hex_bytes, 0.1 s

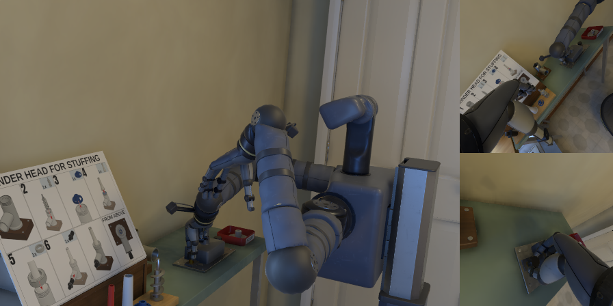R -71 625 1641, 1 100 0, -29 0 96, 10, tips 15 29 124, 16 65 125, 6 45 63, -10 42 56, -22 41 51. L 28 352 1277, 0 100 0, 71 0 -70, 96, tips 15 12 123, 21 -106 124, 4 -106 125, -13 -107 122, -28 -104 102. Base. Camera 669, 1 19 98, 100 -7 0

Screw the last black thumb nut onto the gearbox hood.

8038048057FF7FF7E3FFF7E77938207F3867820800800800800800800800800800800800800800800800000800800800800800800800800800800800800800800800800800800
